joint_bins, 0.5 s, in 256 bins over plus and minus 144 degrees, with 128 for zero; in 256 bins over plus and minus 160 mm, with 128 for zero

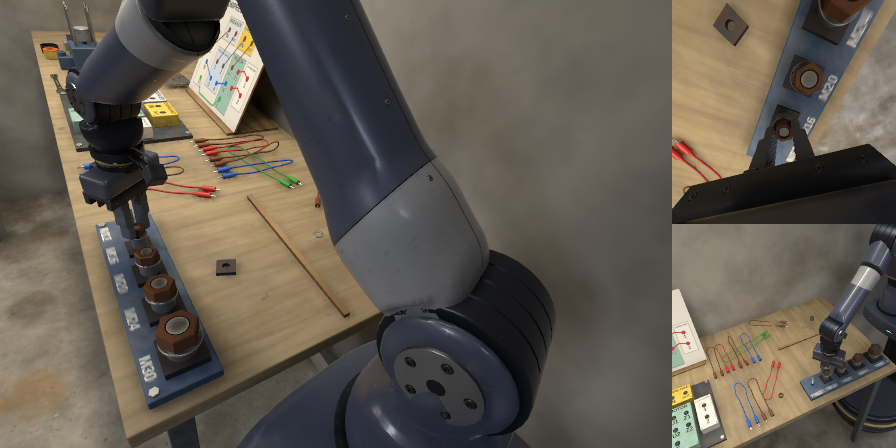R joints -13 51 75 0 54 160, 570 116 66, 1 0 -100, -54 84 -1, 23. Torso joints 550. Base. Camera 14 225 483, 55 -59 -59, -65 -75 15

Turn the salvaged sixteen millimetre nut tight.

128 128 128 128 128 123 77 128 128 128 128
